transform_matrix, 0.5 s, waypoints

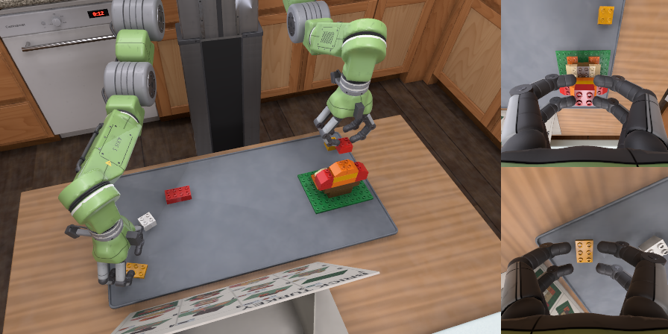R 622 -321 37, 0 0 -100, -95 30 0, 34, tips 18 -25 131, 18 25 131, -18 25 131, -18 -25 131. L 462 207 157, 2 0 -100, -5 100 0, 22, tips 18 19 131, 18 -19 131, -18 -20 132, -18 20 132. Base. Camera 1042 -136 806, -63 13 -76, 20 98 0
right matrix: -0.299 -0.954 -0.002 0.622 -0.954 0.299 0.003 -0.321 -0.002 0.003 -1.000 0.037; gripper: 0.034; thumb: 0.018 -0.025 0.131; index: 0.018 0.025 0.131; middle: -0.018 0.025 0.131; ring: -0.018 -0.025 0.131
left matrix: -0.999 -0.049 0.018 0.462 -0.049 0.999 0.003 0.207 -0.018 0.002 -1.000 0.157; gripper: 0.022; thumb: 0.018 0.019 0.131; index: 0.018 -0.019 0.131; middle: -0.018 -0.020 0.132; ring: -0.018 0.020 0.132
base: 0.000 0.000 0.000

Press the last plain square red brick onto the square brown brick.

right matrix: -0.291 -0.957 -0.001 0.624 -0.957 0.291 0.001 -0.320 0.000 0.002 -1.000 0.035; gripper: 0.033; middle: -0.018 0.025 0.130; ring: -0.018 -0.025 0.130
left matrix: -0.996 -0.092 -0.003 0.450 -0.092 0.996 0.004 0.202 0.002 0.004 -1.000 0.087; gripper: 0.021; thumb: 0.018 0.019 0.130; index: 0.018 -0.018 0.131; middle: -0.018 -0.014 0.129; ring: -0.018 0.015 0.130
